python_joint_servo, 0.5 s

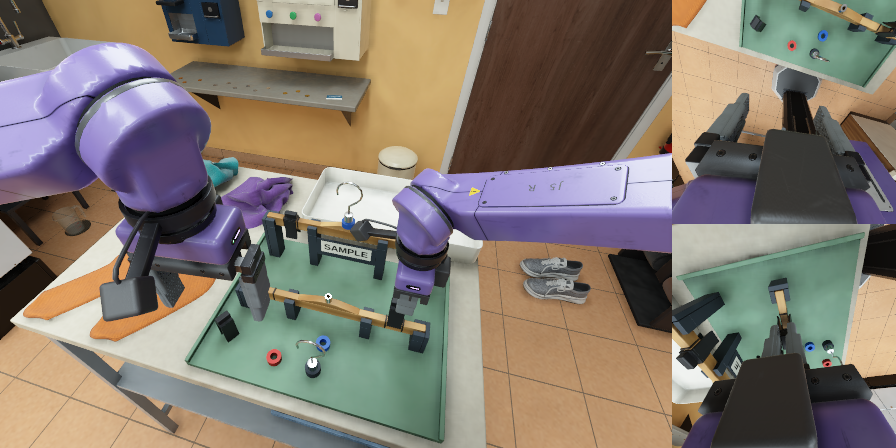R joints 137 16 48 106 113 72 -43, 445 -52 139, 0 0 -100, -99 11 0, 11. L joints 152 58 68 130 94 117 -152, 311 180 296, 0 0 -100, 0 -100 0, 94. Torso joints 766. Base. Camera 132 14 606, 71 12 -69, 16 -99 0
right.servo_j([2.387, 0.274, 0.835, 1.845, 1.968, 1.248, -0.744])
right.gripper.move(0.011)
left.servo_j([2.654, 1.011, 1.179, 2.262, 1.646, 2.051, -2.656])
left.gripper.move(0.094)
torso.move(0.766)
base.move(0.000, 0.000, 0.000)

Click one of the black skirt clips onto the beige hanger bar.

right.servo_j([2.370, 0.269, 0.832, 1.837, 1.966, 1.245, -0.755])
right.gripper.move(0.000)
